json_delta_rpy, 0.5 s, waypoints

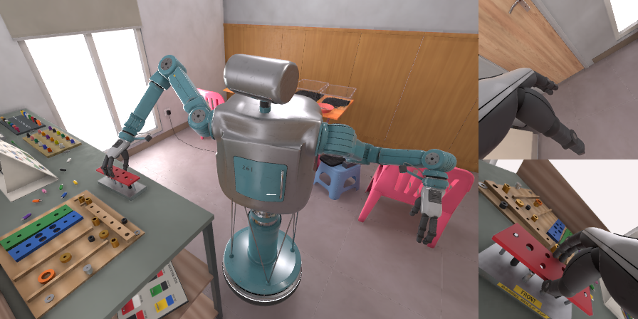R 241 -593 81, 23 -6 -97, 95 -19 23, 48, tips 15 17 124, 23 79 125, 7 81 125. L 145 540 50, 0 0 -100, -100 0 0, 96, tips 15 12 123, 21 -106 124, 4 -106 125. Base. Camera 832 165 676, -78 -28 -56, -33 94 -1

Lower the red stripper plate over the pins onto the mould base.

{"right": {"position": {"x": -0.4, "y": -0.2, "z": -24.8}, "rotation": {"roll": 0.0, "pitch": -0.1, "yaw": 0.1}, "grip": 0.33, "thumb": {"thumb_x": 1.4, "thumb_y": 23.6, "thumb_z": -5.2}, "index": {"index_x": -1.1, "index_y": -9.9, "index_z": -1.2}, "middle": {"middle_x": -0.7, "middle_y": -14.3, "middle_z": -3.8}}, "left": {"position": {"x": 0.0, "y": 0.1, "z": -0.1}}}
